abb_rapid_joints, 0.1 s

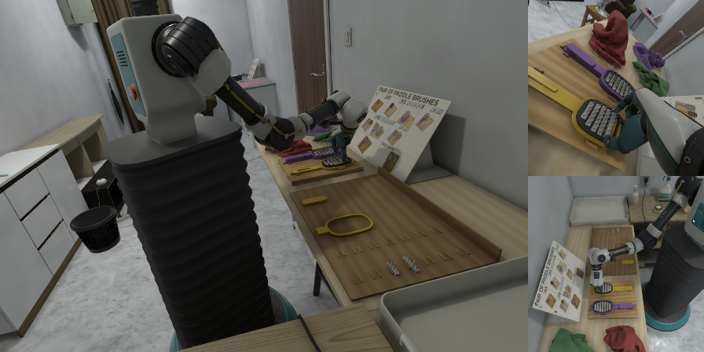R joints 34 -3 66 31 -83 -64, 563 -113 60, 1 0 -100, 42 91 0, 32, tips 15 15 124, 15 78 125, 6 45 63, -10 43 56, -22 41 50. Torso joints 413. Base. Camera -270 -858 525, 48 77 -42, 80 -58 -14
MoveAbsJ [34.0,-2.6,66.3,30.6,-82.7,-63.7], vmax, fine, tool0;
g_MoveTo 32.1;
Set_thumb [14.6,14.6,124.2];
Set_index [15.0,78.3,125.4];
Set_middle [6.4,45.2,62.7];
Set_ring [-10.0,43.4,55.6];
Set_little [-21.8,41.4,50.5];
Set_torso [413.2];
Set_base [0.0,0.0,0.0];

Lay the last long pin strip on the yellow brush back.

MoveAbsJ [34.0,-2.5,65.8,30.7,-82.3,-63.9], vmax, fine, tool0;
g_MoveTo 17.1;
Set_thumb [15.5,29.4,122.3];
Set_index [16.3,63.5,123.4];
Set_middle [6.4,45.2,62.6];
Set_ring [-10.1,43.6,55.5];
Set_little [-21.2,40.9,50.9];
Set_base [-0.1,-0.1,0.0];
